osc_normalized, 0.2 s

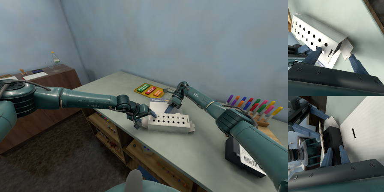R 514 -166 56, -46 61 -65, 75 -13 -65, 23. L 493 -55 64, 26 -55 -79, 15 83 -53, 90. Base. Head -4 36. Camera 115 -7 494, 81 -6 -58, -8 -100 0

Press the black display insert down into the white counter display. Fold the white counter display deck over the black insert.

[0.000, 0.000, 0.000, 0.000, 0.000, 0.000, 0.60, -0.004, -0.027, 0.015, -0.018, 0.001, 0.000, -0.43, 0.000, 0.000, 0.000, 0.000, 0.000]
